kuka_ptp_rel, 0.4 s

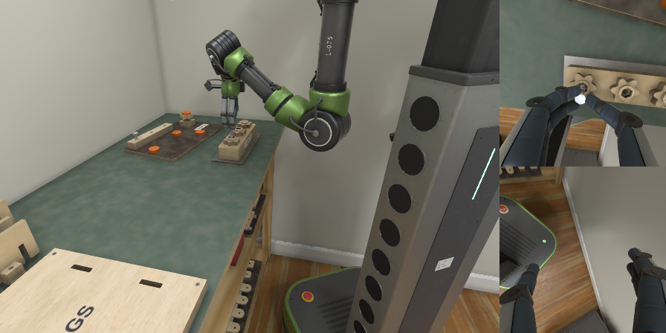R joints 6 -47 126 17 -91 29, 196 -210 767, 38 -11 -92, 69 -63 36, 126, tips 0 -75 146, 12 74 147, -12 74 147. L joints 39 -9 133 35 -105 125, 353 374 940, -5 5 -100, 86 -51 -7, 5, tips 0 11 145, 12 -11 147, -12 -11 147. Torso joints 642. Base. Camera -505 572 1241, 85 -26 -47, -29 -96 0

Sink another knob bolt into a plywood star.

L: PTP_REL {A1 -0.11, A2 -0.75, A3 -1.04, A4 -0.29, A5 1.54, A6 -0.95}
L: GRIP(0.0)
L: SET_thumb({thumb_x 0.0, thumb_y 1.1, thumb_z 1.2})
L: SET_index({index_x 0.0, index_y 0.4, index_z -0.9})
L: SET_middle({middle_x 0.0, middle_y 1.2, middle_z -0.3})
